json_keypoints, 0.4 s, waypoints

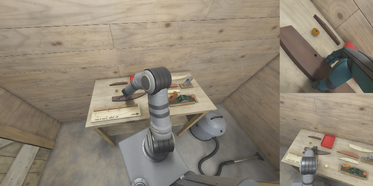R 498 5 897, -1 -1 -100, 96 -28 0, 54, tips 13 6 105, 18 72 105, 4 72 105. Base. Camera 8 125 1554, 57 -28 -77, -44 -90 0
{"arm": {"points": [499.2, 5.5, 1017.3, 463.0, 14.7, 897.5, 533.8, -5.5, 897.2], "thumb": [13.2, 5.8, 104.5], "index": [17.6, 72.3, 105.5], "middle": [3.6, 71.7, 105.1]}, "base": [0.0, 0.0, 0.000]}

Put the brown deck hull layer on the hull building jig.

{"arm": {"points": [498.9, 6.0, 1017.1, 471.1, 12.8, 897.2, 525.4, -2.7, 897.0], "thumb": [13.0, 19.3, 103.5], "index": [17.6, 63.1, 105.4], "middle": [3.5, 65.5, 104.4]}}
